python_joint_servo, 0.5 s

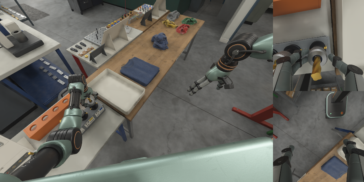R joints -17 116 122 -77 61 123, 395 -397 419, 0 0 -100, 0 100 0, 126, tips 0 -75 146, 12 74 147, -12 74 147. L joints 29 1 65 0 -94 124, 572 243 166, 0 1 -100, 56 -83 0, 51, tips 0 35 145, 12 -34 147, -12 -34 146. Torso joints 924. Base. Camera 126 -13 875, 56 -9 -82, -16 -99 0
right.servo_j([-0.303, 2.028, 2.136, -1.345, 1.072, 2.149])
right.gripper.move(0.126)
right.move_thumb(0.000, -0.075, 0.146)
right.move_index(0.012, 0.074, 0.147)
right.move_middle(-0.012, 0.074, 0.147)
left.servo_j([0.509, 0.010, 1.135, 0.003, -1.641, 2.165])
left.gripper.move(0.051)
left.move_thumb(0.000, 0.035, 0.145)
left.move_index(0.012, -0.034, 0.147)
left.move_middle(-0.012, -0.034, 0.146)
torso.move(0.924)
base.move(0.000, 0.000, 0.000)

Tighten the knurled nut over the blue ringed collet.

right.servo_j([-0.304, 2.028, 2.135, -1.344, 1.071, 2.148])
left.servo_j([0.519, 0.012, 1.120, 0.005, -1.643, 2.957])
left.gripper.move(0.043)
left.move_thumb(0.000, 0.028, 0.145)
left.move_index(0.012, -0.032, 0.147)
left.move_middle(-0.012, -0.033, 0.146)
